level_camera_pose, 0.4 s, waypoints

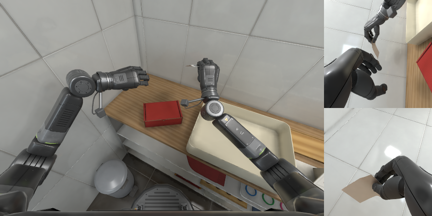R 173 326 516, -1 24 97, 0 -97 24, 0, tips 16 44 123, 21 55 125, 5 55 124, -12 52 121, -27 53 109. L -94 355 425, 26 69 67, -93 36 -1, 34, tips 15 -22 124, 21 -71 125, 4 -72 125, -12 -72 122, -28 -74 109. Base. Head 0 50. Camera 1451, 0 77 64, 100 0 0
R543582379499524597500403524000t500500500i500500500m500500500r500500500l500500500 L477589356526569567407536499034t500500500i500500500m500500500r500500500l500500500 B500500500 E500500

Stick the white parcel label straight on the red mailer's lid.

R538588376502524597500403524000t500509497i499493497m500496498l499500500 L477589356526569567407536500034m500499500
